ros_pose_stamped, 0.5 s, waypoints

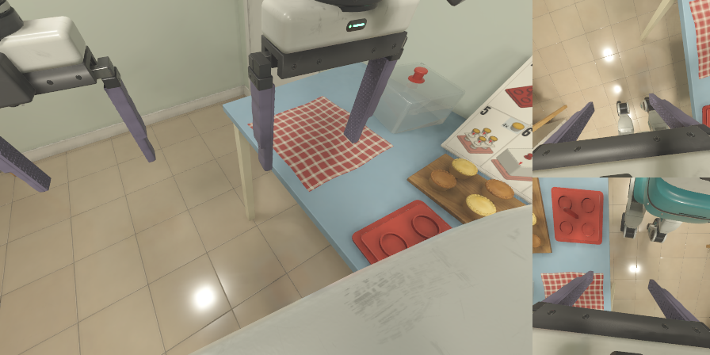R 330 -178 1079, 0 0 -100, 0 100 0, 128. L 429 108 1058, 0 0 -100, 0 -100 0, 128. Base. Head -23 52. Camera 142 -29 1297, 57 -24 -78, -39 -92 0
right_pose: {position: {x: 0.3295, y: -0.1778, z: 1.0790}, orientation: {x: 0.000, y: -1.000, z: -0.001, w: 0.001}}
right_gripper: {position: 0.1280}
left_pose: {position: {x: 0.4294, y: 0.1081, z: 1.0584}, orientation: {x: 1.000, y: 0.000, z: -0.001, w: 0.000}}
left_gripper: {position: 0.1280}
base: {forward: 0.0000, left: 0.0000, turn_left: 0.000}
head: {pan: -0.401, tilt: 0.899}

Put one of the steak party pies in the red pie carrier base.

right_pose: {position: {x: 0.3277, y: -0.1778, z: 1.0796}, orientation: {x: 0.000, y: -1.000, z: -0.001, w: 0.000}}
left_pose: {position: {x: 0.4270, y: 0.1081, z: 1.0594}, orientation: {x: 1.000, y: 0.000, z: 0.001, w: 0.000}}
base: {forward: 0.0114, left: 0.0000, turn_left: -0.032}
